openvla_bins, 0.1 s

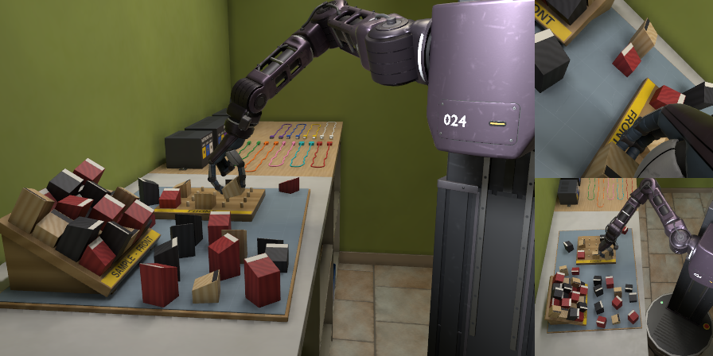R -78 17 1125, 30 93 19, -94 25 24, 34, tips 13 16 104, 19 63 105, 5 63 104, -8 34 50, -18 33 45. Base. Camera 393, -2 -97 -25

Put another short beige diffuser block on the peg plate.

130 126 137 129 157 136 61 128 128 128 128 128 128 128 128 128 128 128 128 128 129 127 128 128 128
